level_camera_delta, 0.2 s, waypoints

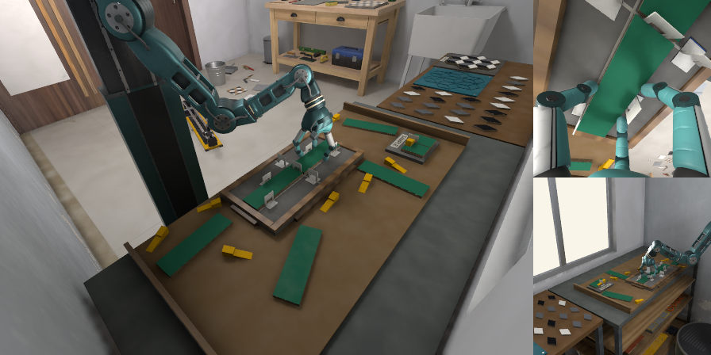R 121 516 748, -6 100 6, -72 -8 69, 70, tips 0 -49 153, 35 20 152, -35 20 152. Base. Camera 563, -4 64 77, 100 7 0

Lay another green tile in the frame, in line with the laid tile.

R500497500500500500522t500496500i511506501m488506501 B500500500
